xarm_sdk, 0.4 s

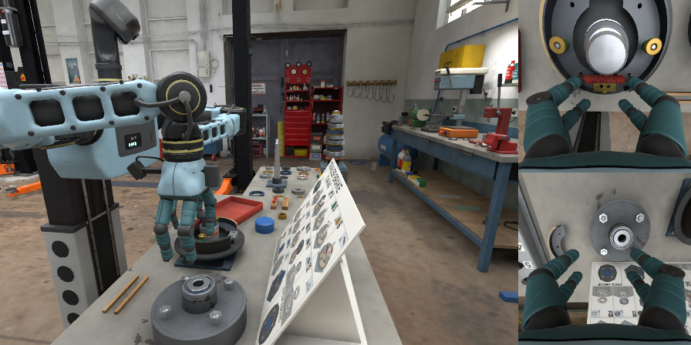R 411 -362 1042, 0 0 -100, 0 100 0, 69, tips 19 -42 131, 19 43 131, -19 42 131, -19 -43 131. L 280 -76 940, 0 0 -100, 0 -100 0, 61, tips 19 38 131, 19 -39 131, -19 -29 130, -19 29 130. Base. Camera 584 -749 1258, -15 96 -25, 99 15 -1
right.set_servo_cartesian([411.0, -361.7, 1041.8, 179.9, -0.1, 179.9])
right.set_gripper_position(522)
right.move_thumb(18.6, -42.2, 131.4)
right.move_index(18.6, 42.6, 131.1)
right.move_middle(-18.6, 42.5, 131.4)
right.move_ring(-18.6, -42.5, 131.3)
left.set_servo_cartesian([279.6, -76.1, 939.7, -179.9, -0.1, -0.1])
left.set_gripper_position(461)
left.move_thumb(18.8, 38.1, 131.1)
left.move_index(18.6, -38.7, 130.9)
left.move_middle(-18.6, -29.0, 130.1)
left.move_ring(-18.6, 29.4, 130.2)
base.move(0.0, 0.0, 0.0)

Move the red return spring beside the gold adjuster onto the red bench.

right.set_servo_cartesian([411.0, -361.8, 1041.7, 179.9, -0.1, 179.8])
right.set_gripper_position(521)
right.move_thumb(18.4, -42.1, 131.6)
right.move_index(18.6, 42.4, 131.0)
right.move_middle(-18.6, 42.3, 131.3)
right.move_ring(-18.6, -42.8, 131.3)
left.set_servo_cartesian([286.6, -66.3, 1023.0, -179.9, -0.1, 4.0])
left.set_gripper_position(349)
left.move_thumb(18.8, 30.9, 130.7)
left.move_index(18.6, -29.1, 129.9)
left.move_middle(-18.6, -29.4, 129.9)
left.move_ring(-18.6, 29.1, 130.5)
